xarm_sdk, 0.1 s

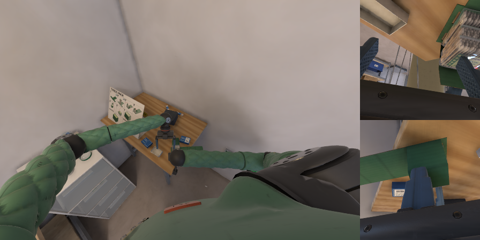R 476 -156 928, 45 -16 -88, 33 94 0, 0. L 571 -101 920, -53 22 -82, -36 -93 -2, 110. Base. Camera 135 -33 1699, 61 -25 -75, -38 -93 0
right.set_servo_cartesian([476.5, -155.9, 927.5, -179.8, 28.2, 160.8])
right.set_gripper_position(0)
left.set_servo_cartesian([571.3, -101.1, 919.9, -178.4, 34.8, -20.1])
left.set_gripper_position(849)
base.move(0.0, 0.0, 0.0)

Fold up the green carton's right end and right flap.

right.set_servo_cartesian([490.2, -161.1, 926.9, -179.6, 31.6, 160.9])
right.set_gripper_position(4)
left.set_servo_cartesian([570.6, -99.7, 917.3, -177.4, 34.8, -19.6])
left.set_gripper_position(850)
base.move(0.1, 0.1, 0.0)
